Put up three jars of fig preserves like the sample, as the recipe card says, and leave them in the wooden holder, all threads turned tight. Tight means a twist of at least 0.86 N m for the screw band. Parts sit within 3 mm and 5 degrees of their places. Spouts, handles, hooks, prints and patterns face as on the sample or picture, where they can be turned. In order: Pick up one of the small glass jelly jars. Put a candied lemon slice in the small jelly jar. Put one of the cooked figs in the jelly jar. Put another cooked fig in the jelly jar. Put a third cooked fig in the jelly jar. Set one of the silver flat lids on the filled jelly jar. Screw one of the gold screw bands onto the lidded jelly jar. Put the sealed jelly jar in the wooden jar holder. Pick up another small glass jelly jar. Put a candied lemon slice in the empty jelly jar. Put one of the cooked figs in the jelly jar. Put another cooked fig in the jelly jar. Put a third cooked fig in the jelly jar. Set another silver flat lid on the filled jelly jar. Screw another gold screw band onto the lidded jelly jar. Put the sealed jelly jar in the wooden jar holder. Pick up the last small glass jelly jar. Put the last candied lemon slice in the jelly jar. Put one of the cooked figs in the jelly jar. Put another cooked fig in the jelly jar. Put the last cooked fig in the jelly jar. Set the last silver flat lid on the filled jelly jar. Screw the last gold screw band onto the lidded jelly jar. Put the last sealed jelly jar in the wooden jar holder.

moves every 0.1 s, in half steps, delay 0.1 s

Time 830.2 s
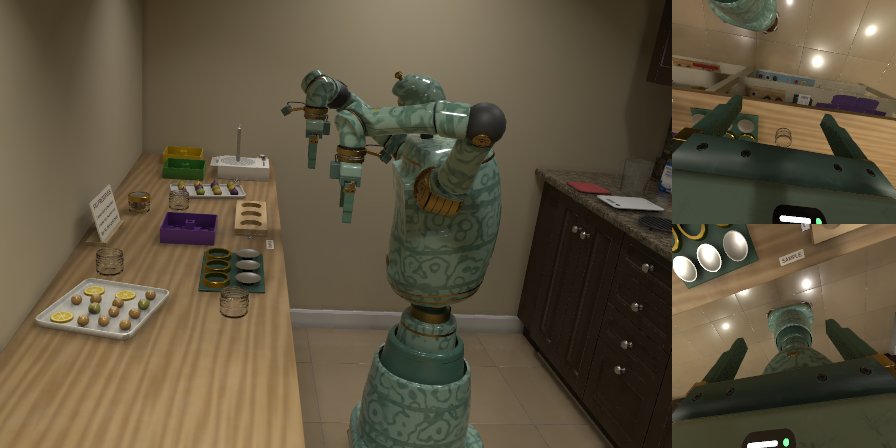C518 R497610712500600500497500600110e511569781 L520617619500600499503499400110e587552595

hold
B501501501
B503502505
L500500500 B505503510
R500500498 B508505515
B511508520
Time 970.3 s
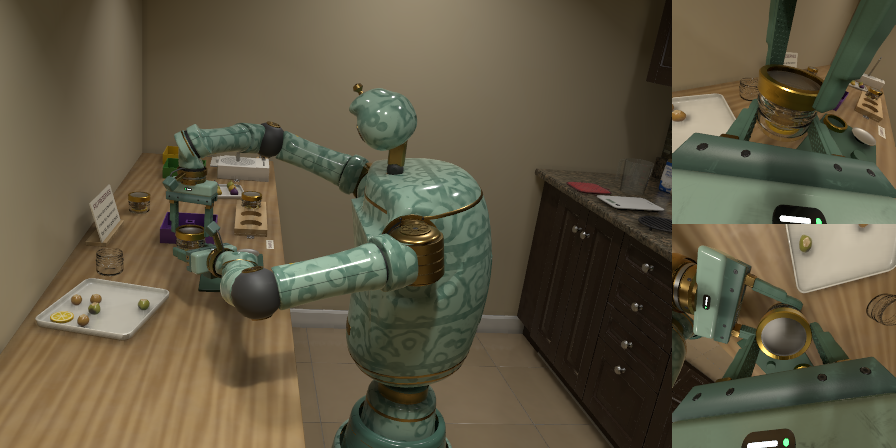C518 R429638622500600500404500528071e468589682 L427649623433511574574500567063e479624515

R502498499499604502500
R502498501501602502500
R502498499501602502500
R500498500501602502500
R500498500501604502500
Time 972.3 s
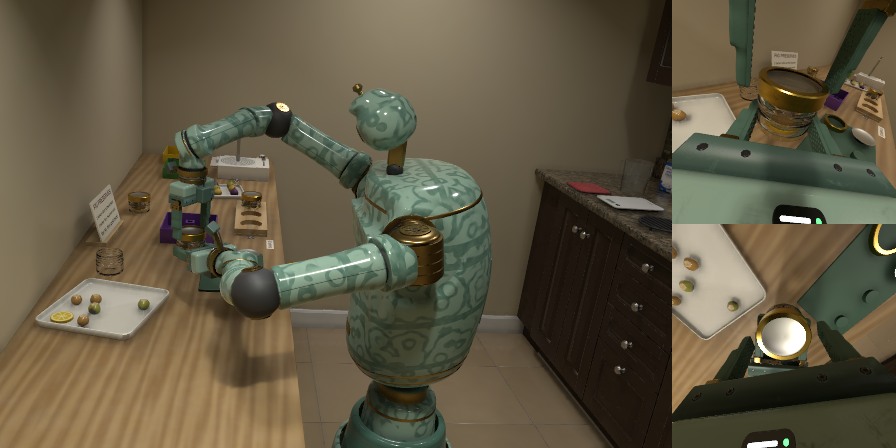C518 R429638621500600500540500592088e472576679 L427649623433512574574500567063e478623515

R502500499502396499500
R500500500499396498500
R502500499499396498500
R502500501500394500500
R502500499500394500500
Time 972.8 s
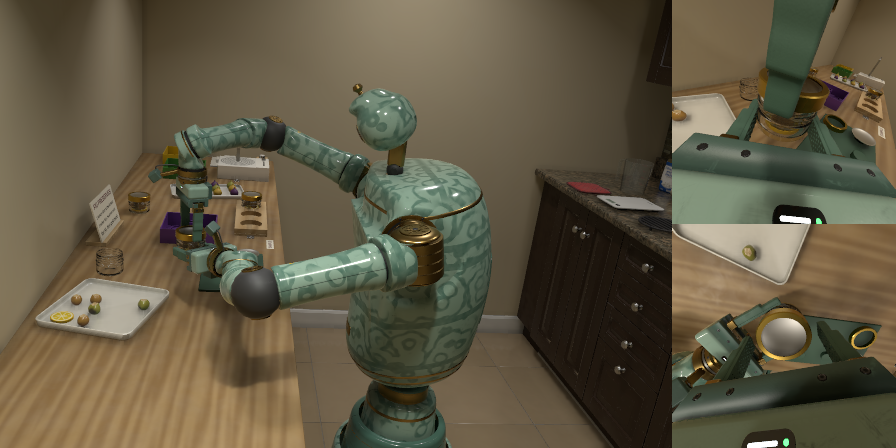C518 R429638621500600500445500583088e468586682 L427649623433512574574500567063e478623515

R502500499500394500500
R502500499500396500500
R502500499500396500500
R502500499500394500500
R502500499502394499500
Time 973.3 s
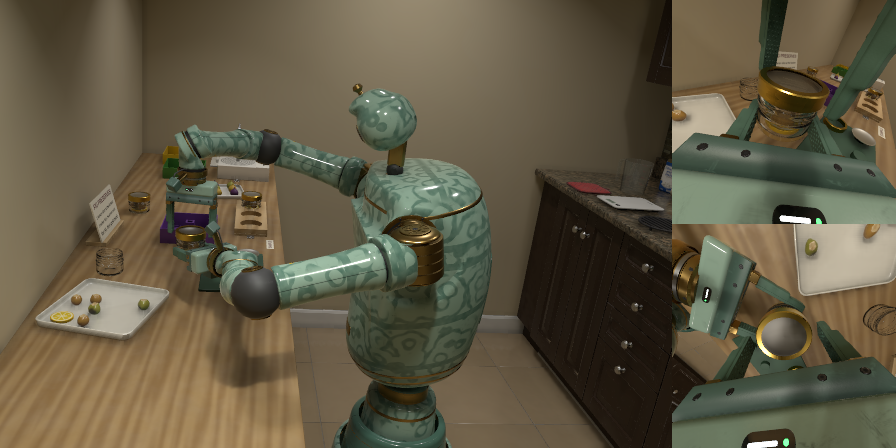C518 R429639622500600500400500498088e466596682 L427649623433512574574500567063e478623515

R502498499500396500500e494536493
R502498499500396500500
R502500499500394500500
R502500499500396500500
R500500500500408500500e499512498
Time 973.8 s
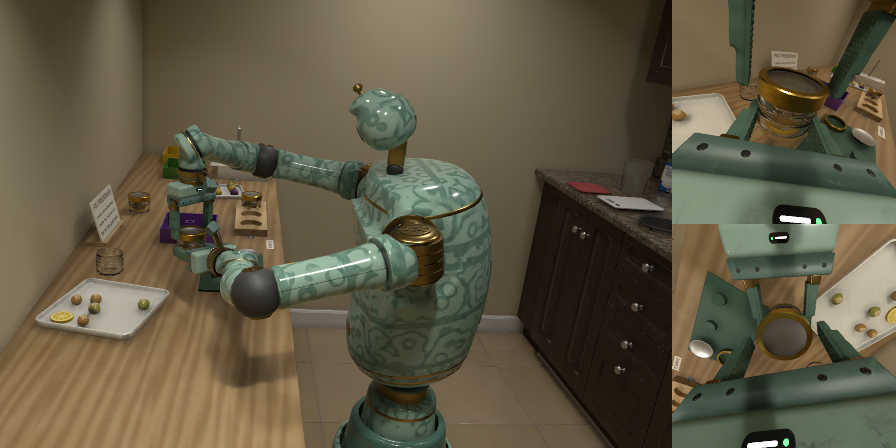C518 R429638622500600500447500415088e465605680 L427649624433512574574500567063e479623515

R502500499500426500500
R502498501500458500500
R502500499500486500500
hold
hold
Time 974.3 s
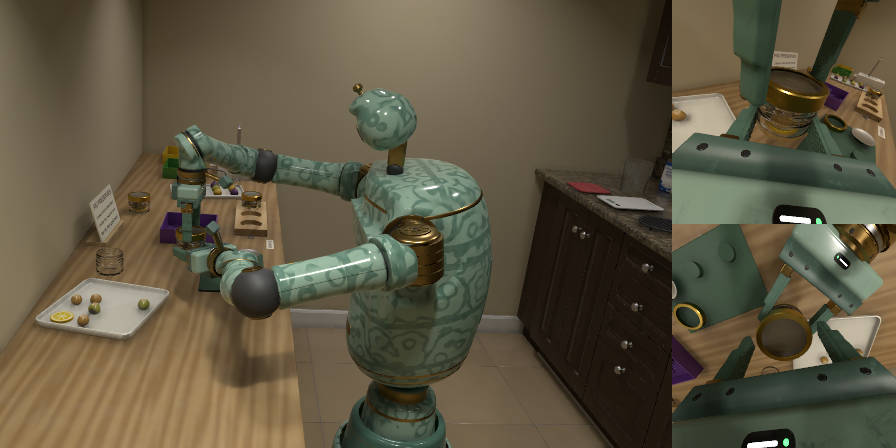C518 R429639622500600500500500400088e464608679 L427649623433512574574500567063e479623515

R502498499501502502460
R502498499501502502460
R501498502500500500460
R500498500500500500490
R500498500500504500490
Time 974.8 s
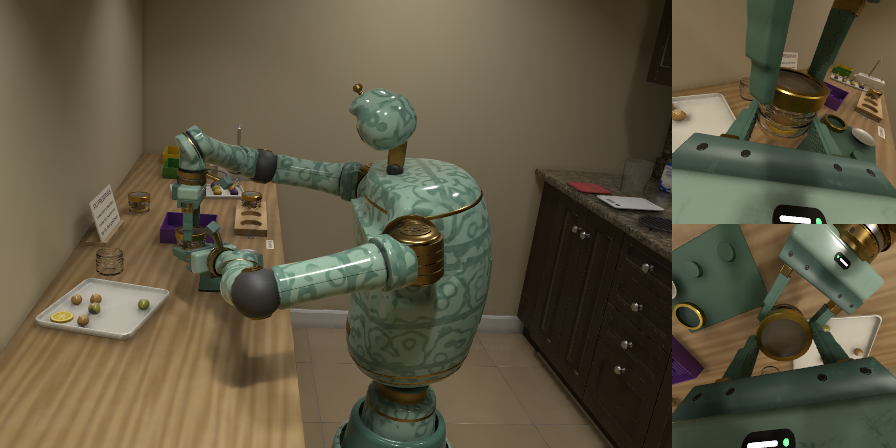C518 R429639621500600500499500400072e464608679 L427649623433512574574500567063e478623515

R502498499500530500490
R502498499500558500500
R502498501500580500500
R502498499498596501500
R500496500501600502500
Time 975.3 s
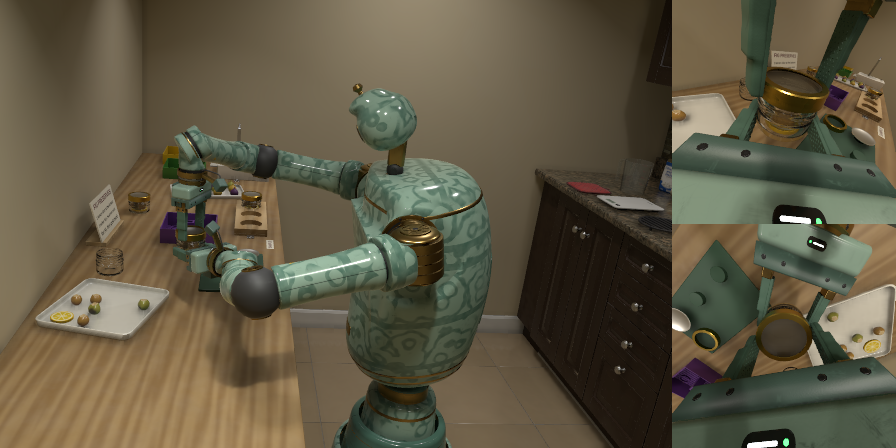C518 R429639622500600500461500408072e465604681 L427649624434512574574500567063e478623515

R502496499500600500500
R502496499498600501500
R501496502499602502500
R501496502501600502500
R500496500500600500500
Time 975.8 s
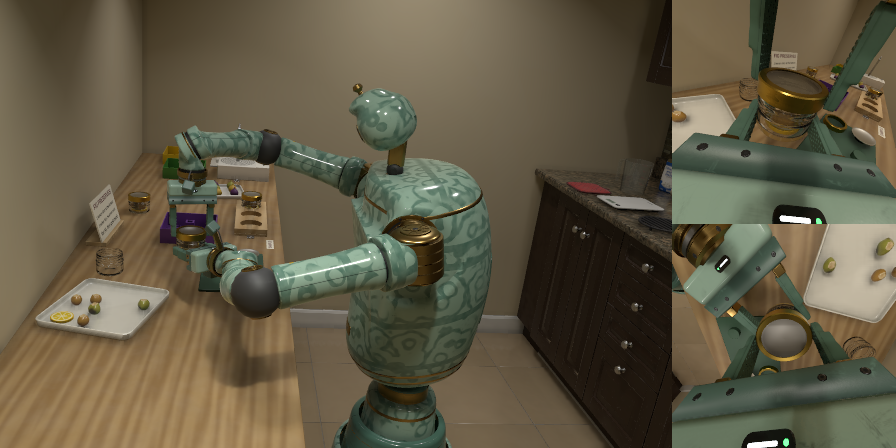C518 R429639621500600500402500478072e467594682 L427649624434512574574501567063e478623515

R500496500501600502500
R502496499501602502500
R502496501501600502500
R501494502501600502500
R500494500501600502500
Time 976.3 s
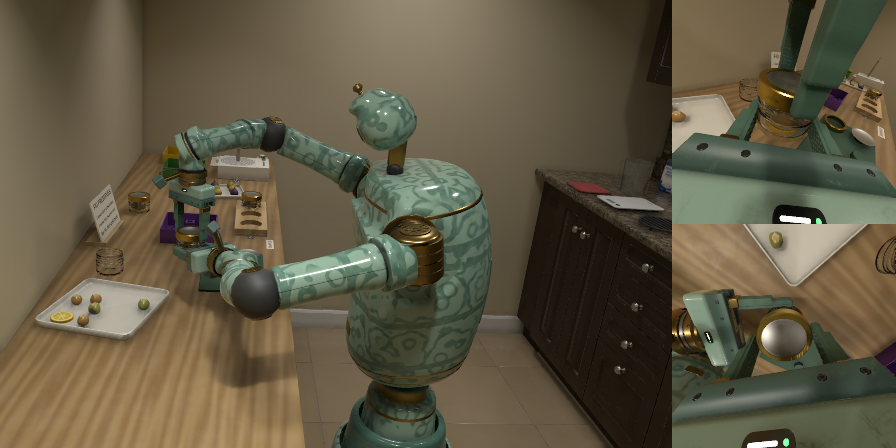C518 R429639621500600500425500566072e469585681 L427649624434511574574500567063e479624515

R500494500501598502500
R502494499501588502500
R502494501501574502500
R502494501500550500500
R500494500500532500500
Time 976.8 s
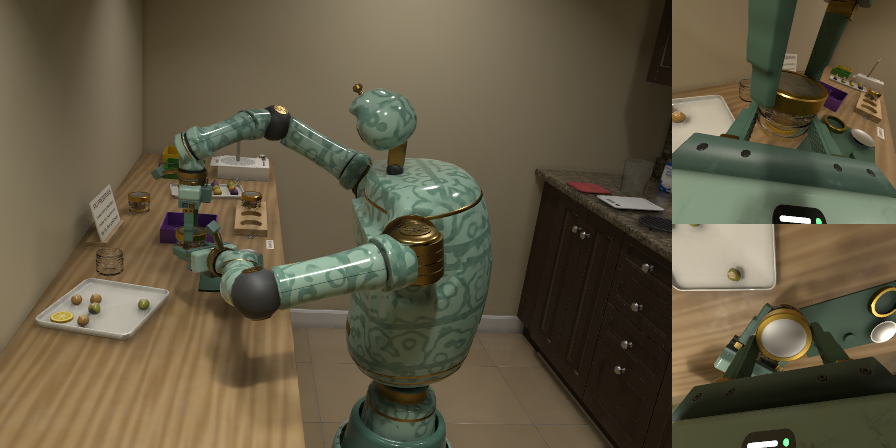C518 R429639621500600500500500600072e471577679 L427648624434511574574500567063e479624515

R500494500500524500500
R502494499501520502500
R502494501501520502500
R502494501500520500500
R500494500500520500500
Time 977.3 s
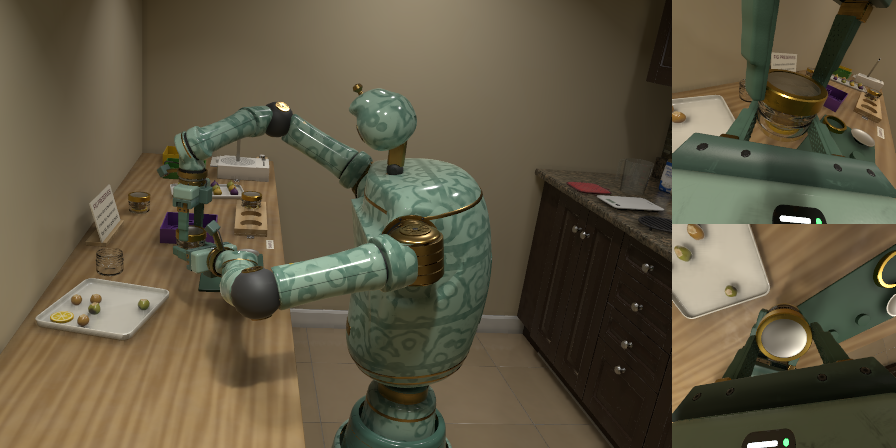C518 R429639621500600500525500597072e472575679 L427648624434511574574500567063e479623515

R502496499500522500500
R502494499500522500500
R500494500500524500500
R500494500500522500500e500500500
R502496499500514500500
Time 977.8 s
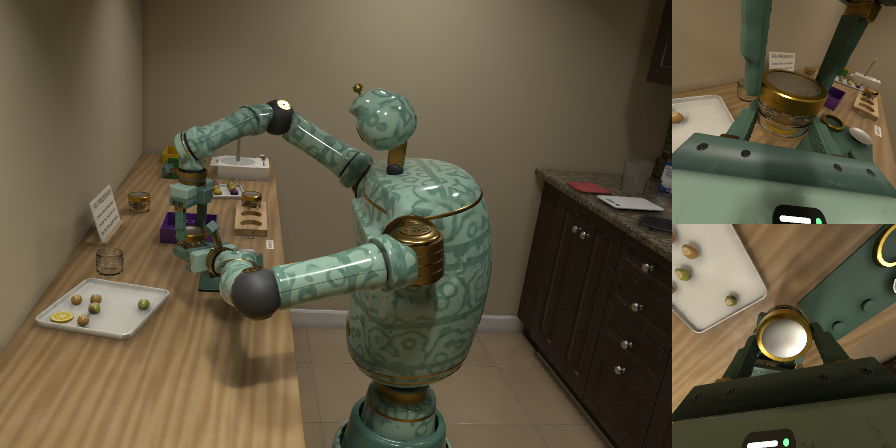C518 R429639621500600500541500591072e473573678 L427648624435511575576500565063e479623514

R502496499501510502500
R502496499500510500500e501502504
R502496499500510500500
R500496500500510500500
R500496500500516500500
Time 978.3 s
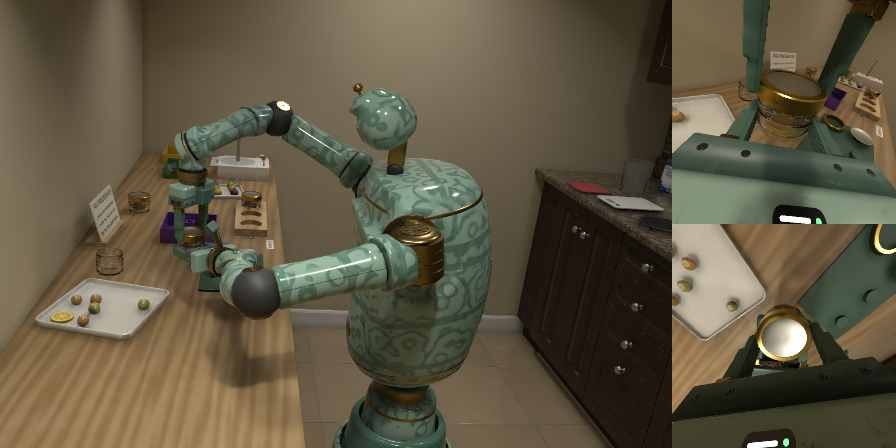C518 R429639621500600500549500587071e472574678 L427649624434511575575500566063e479623514

R502496499500522500500
R500496500501522502500
R502498499500498500500 L502498499500500500500
hold
R502498501
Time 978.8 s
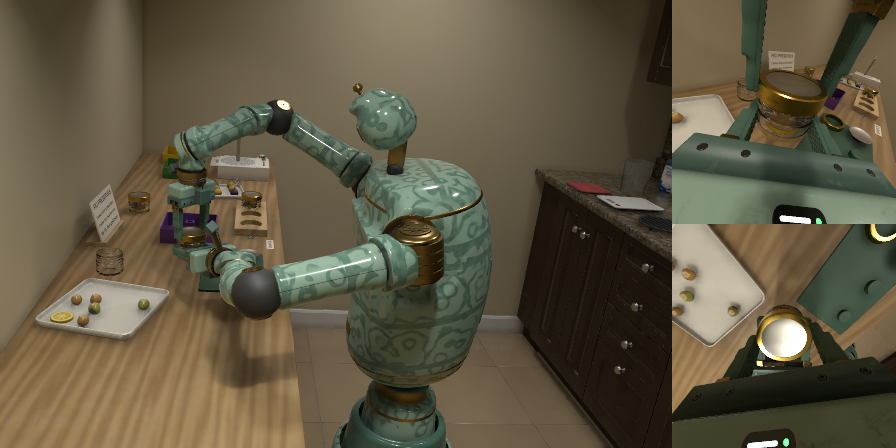C518 R429639621500600500556500583071e472574678 L427649623435512575575500566063e479623514

L502498501
hold
L502498501500504500526
hold
hold
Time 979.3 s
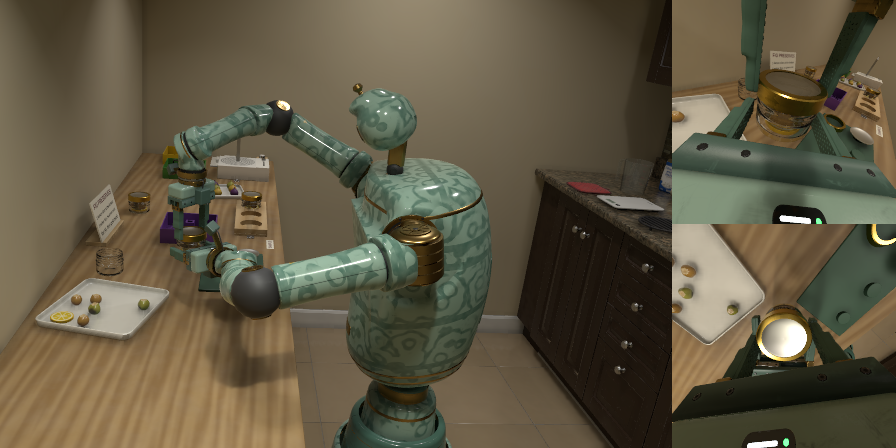C518 R429639621500600500554500584071e472574678 L427649624435512575575500566089e479623515

hold
R502496499
R502474501
R502448506
R507450533
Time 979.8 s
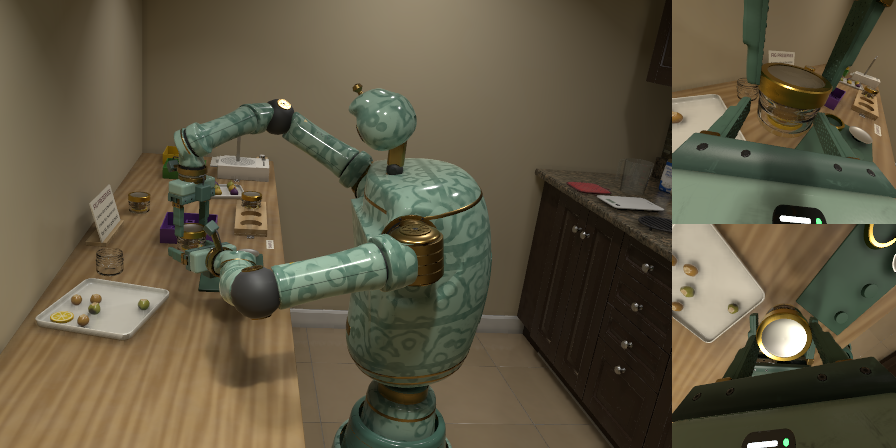C518 R429636622500600500554500584071e473573678 L427649624436512576576500565088e479623514

R512468569500498500500
R513486596
R513496604500498500500
R516502606
R516504607
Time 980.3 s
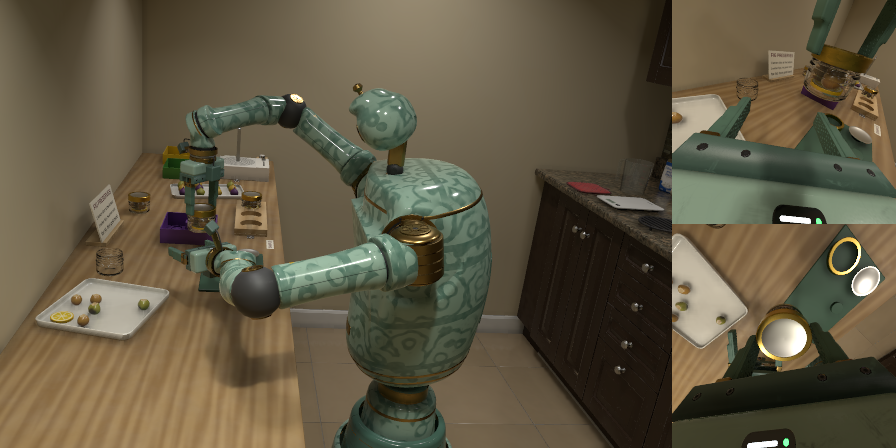C518 R432630643500600500552501585071e480571693 L427649624436512576576500565088e479623514

R517508609502498499500
R517510609
R516510607502498499500
R516508607
R516508607500498500500
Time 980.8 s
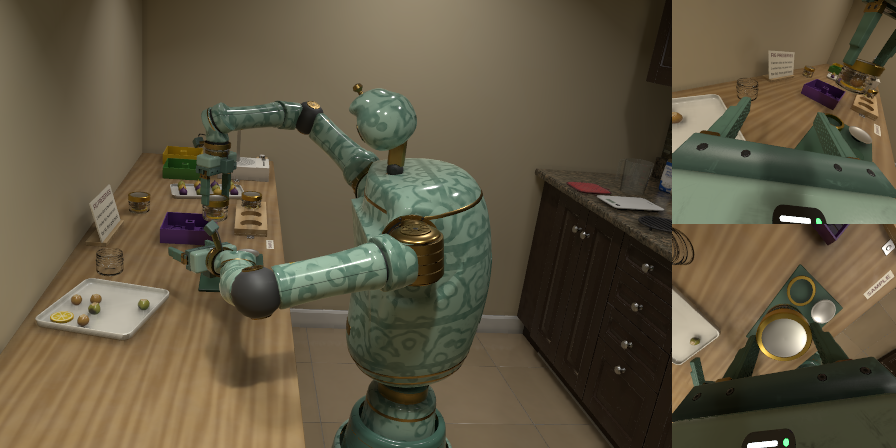C518 R436633672500600500551500586071e492578714 L427649624436512576576500565088e479623514

R517510609
R516510607501498498500
R516508607501496498500
R516508606
R517510609
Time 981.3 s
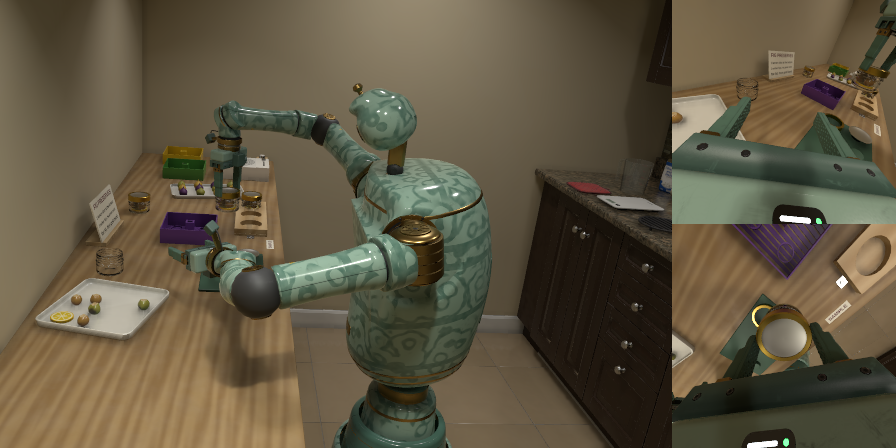C518 R440635701500600499549501587071e505588727 L427649624436512576576500565088e479623514

R517510609502498499500
R516508607
R516508607502498499500
R518510607
R517516605502498501500
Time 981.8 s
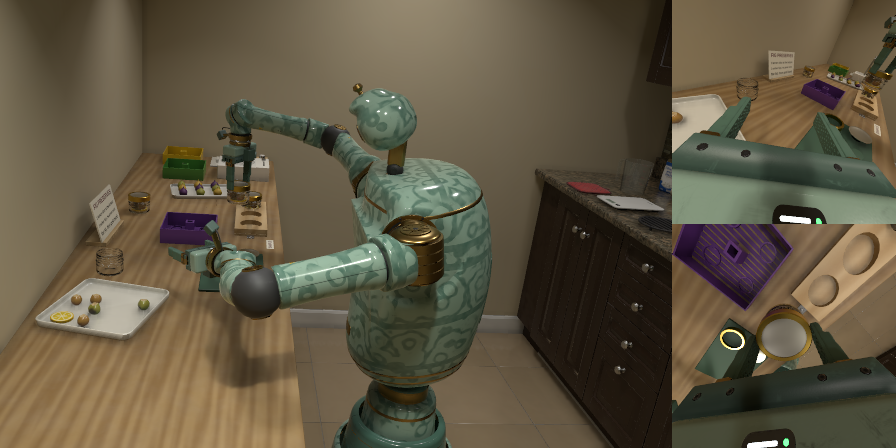C518 R444638731500600499547501588071e514596733 L427649624436512576576500565088e479623514

R515526602
R512538586502498499500
R511544563
R505528536
R503508512
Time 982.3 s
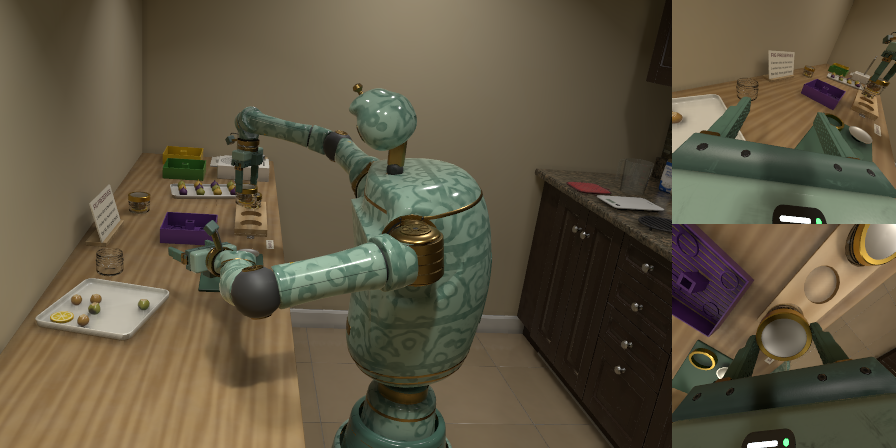C518 R447647753500600500546500589071e516601735 L427649624436512576576500565088e479623514

hold
hold
R500498500
R502502499
R511524493
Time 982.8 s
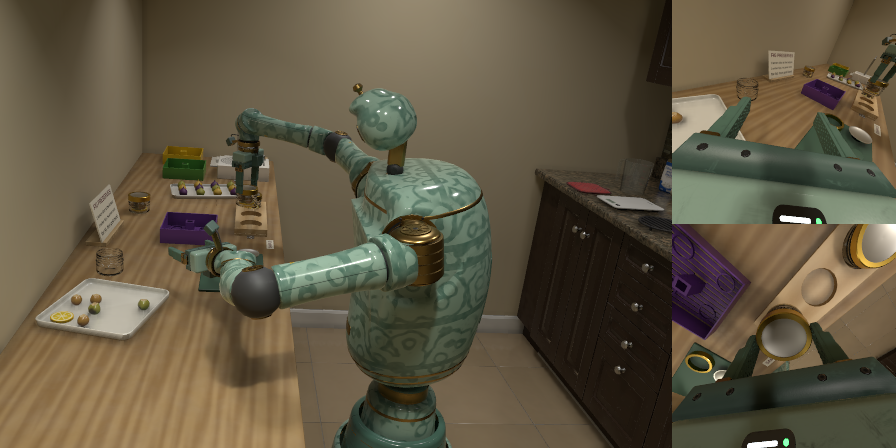C518 R447648753500600500546500589071e516601735 L427649624436512576576500565088e479623514

R520548489
R524560489498502501500
R521558492
R513548494500502500500
R505538497
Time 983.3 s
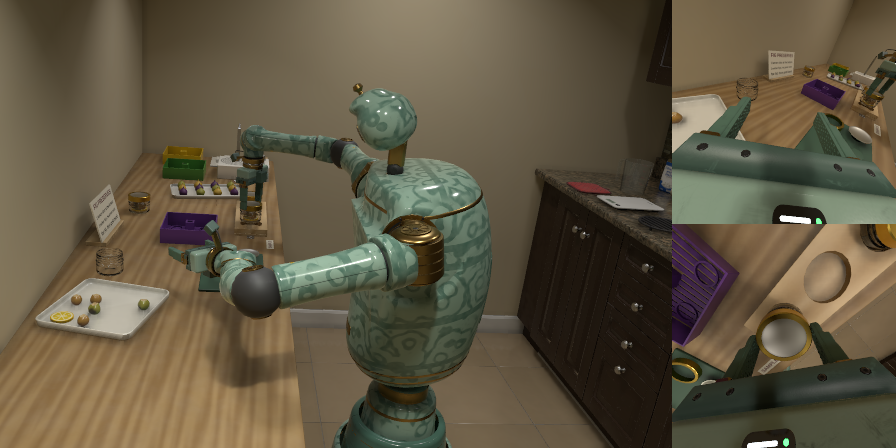C518 R452662751500600500547500588071e522606736 L427649624436512576576500565088e479623514

R502520499
hold
hold
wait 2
R501500498
R501504498
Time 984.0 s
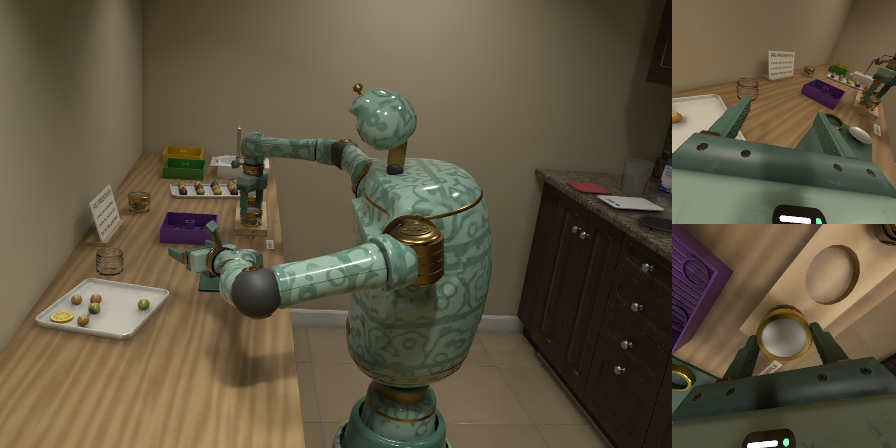C518 R452666751500600500547500588071e523607737 L427649624436512576576500565088e479623514

hold
R502500499500500500510
hold
hold
hold
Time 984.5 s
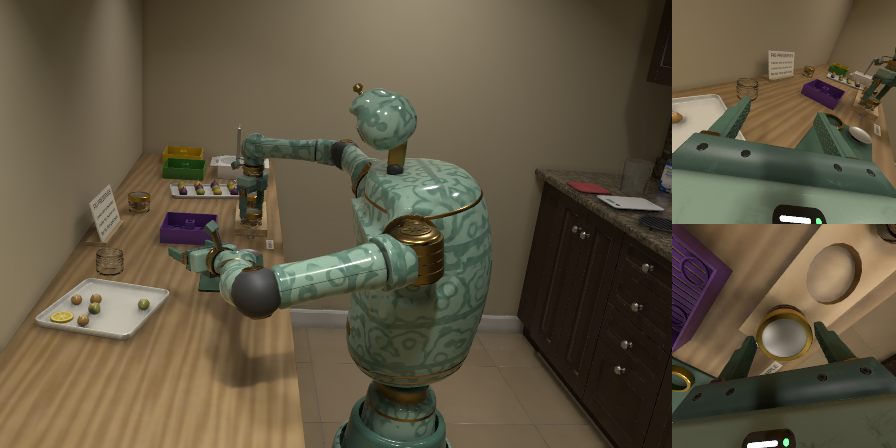C518 R452666751500600500547500588081e523608737 L427649624436512576576500565088e479623514

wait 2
R499470496
R493444487501498502500
R473448460502492508500
R453466432503488512497
R441480418506488513500
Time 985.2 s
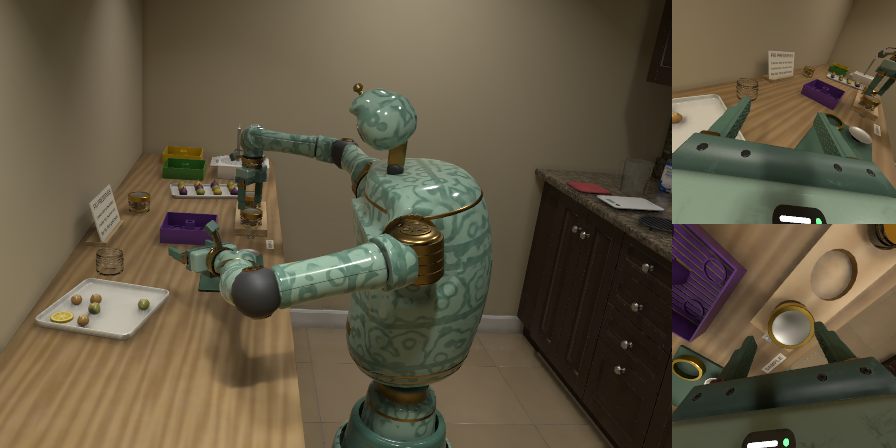C518 R449658747497600501545501589081e522606736 L427649624436512576576500565088e479623514

R437488411504488515500
R437494411502488516500e463474485 Le500500500
R437494411502488514500
R437490411502488514500
R439492411502486516500
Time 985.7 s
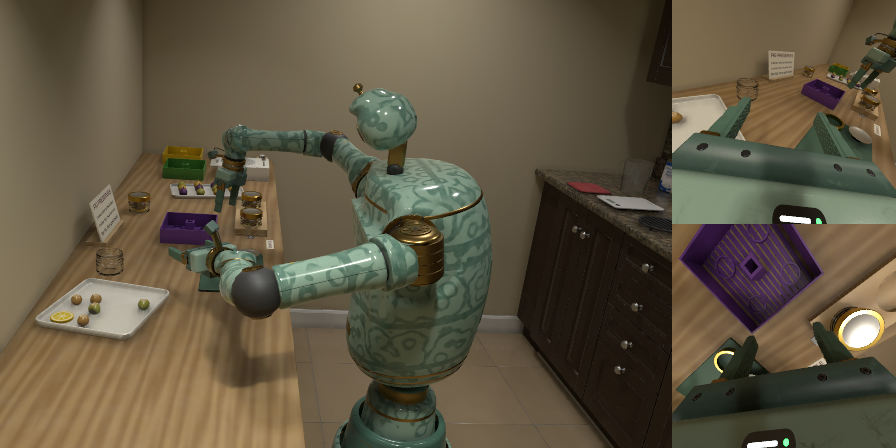C518 R432655723484599504534502594078e512600733 L427649624436512576576500565088e479623514

R439494411502486516500
R437492409502488516500
R437492409504488514500
R437492411504488515500
R437492411502488516500
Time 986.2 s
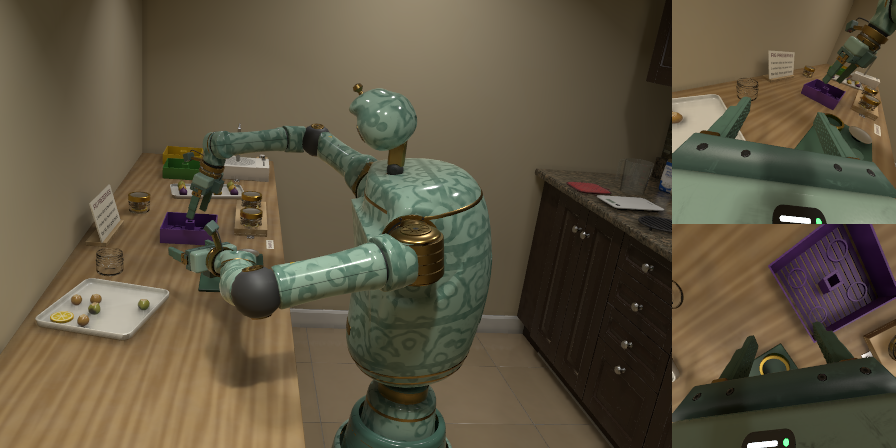C518 R415653699471596504523503597078e497595724 L427649624436512576576500565088e479623514

R439492411502488516500e445484450
R437490409502486516500
R437490411502486516500
R439490411504488515500
R437492411504488515500
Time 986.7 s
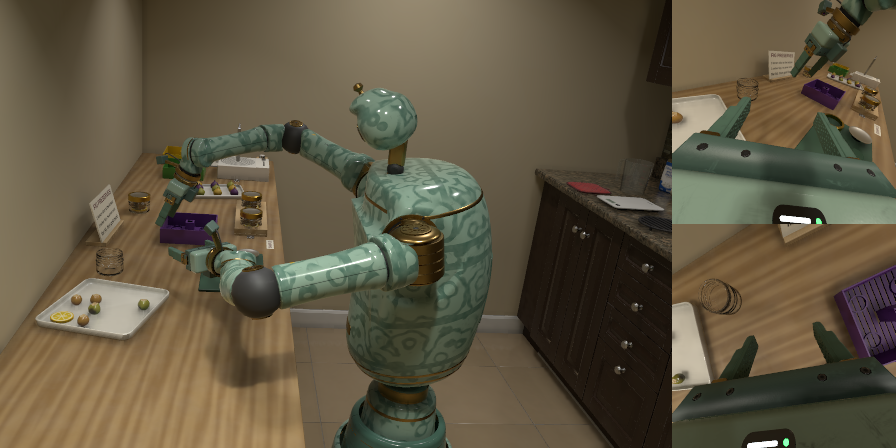C518 R398651674458591502511502599078e482592710 L427649624436512576576500565088e479623514

R437500411502488516500
R443512416502488516500
R452528430502488516500e467518445
R464536450501490512500
R481524474500494508500
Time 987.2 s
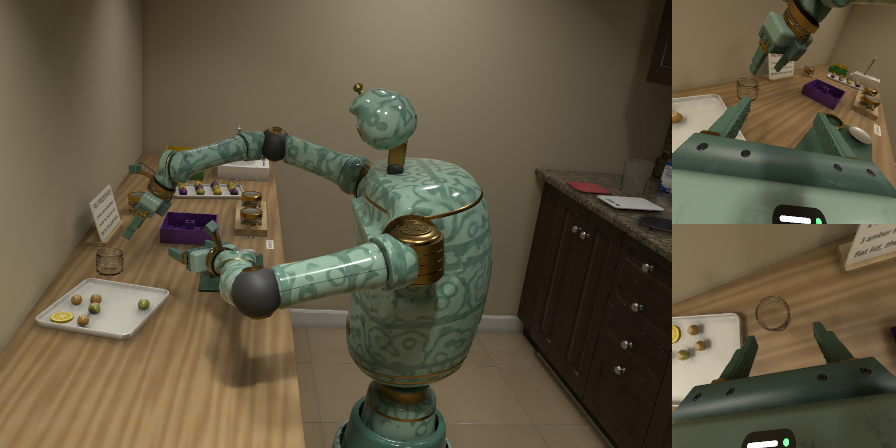C518 R383654652446584500499500600078e470595693 L427649624436512576576500565088e479623514

R494508493
hold
hold
R484524502
R469546500
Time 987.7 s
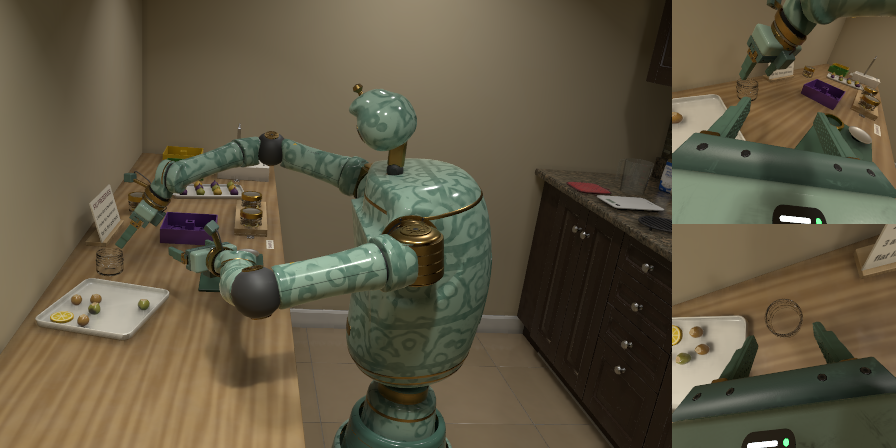C518 R380657648444583498497500600078e469597690 L427649624436512576576500565088e479623514

R469546500
R477534500
R482528501
R484526500
R489516499
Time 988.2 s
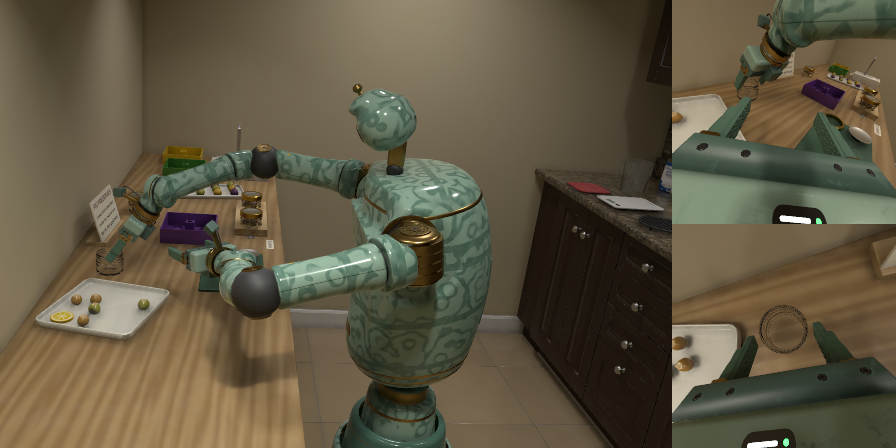C518 R373668648444583498497500600078e465606683 L427649624436512576576500565088e479623514

hold
hold
R502498501500500500496
hold
hold
